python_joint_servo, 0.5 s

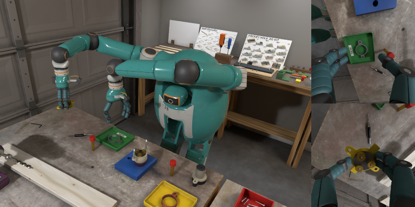R joints 93 89 -76 94 104 -89 -15, 463 -410 171, 0 1 -100, 75 66 1, 50, tips 0 -34 145, 12 33 147, -12 34 146. L joints 121 13 -85 75 -70 82 71, 390 -154 154, 0 1 -100, 97 -23 0, 70, tips 0 44 145, 12 -43 147, -12 -43 147. Torso joints 472. Base. Camera 1101 511 721, -75 -48 -45, -56 83 4
right.servo_j([1.626, 1.556, -1.330, 1.647, 1.811, -1.559, -0.270])
right.gripper.move(0.050)
right.move_thumb(0.000, -0.034, 0.145)
right.move_index(0.012, 0.033, 0.147)
right.move_middle(-0.012, 0.034, 0.146)
left.servo_j([2.106, 0.234, -1.485, 1.312, -1.214, 1.428, 1.242])
left.gripper.move(0.070)
left.move_thumb(0.000, 0.044, 0.145)
left.move_index(0.012, -0.043, 0.147)
left.move_middle(-0.012, -0.043, 0.147)
torso.move(0.472)
base.move(0.000, 0.000, 0.000)

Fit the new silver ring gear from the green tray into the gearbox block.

right.servo_j([1.626, 1.557, -1.330, 1.648, 1.812, -1.559, -0.271])
right.gripper.move(0.035)
right.move_thumb(0.000, -0.026, 0.144)
right.move_index(0.012, 0.026, 0.145)
right.move_middle(-0.012, 0.027, 0.145)
left.servo_j([2.035, 0.070, -1.573, 1.210, -1.268, 1.312, 1.467])
left.move_index(0.012, -0.044, 0.147)
left.move_middle(-0.012, -0.044, 0.147)
